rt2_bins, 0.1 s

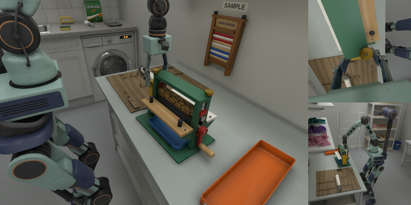R 455 -64 191, 0 1 -100, -100 -9 -1, 76. Base. Camera 121 -639 519, 41 72 -56, 88 -48 1

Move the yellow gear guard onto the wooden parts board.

0 128 128 128 128 128 126 166 128 128 128
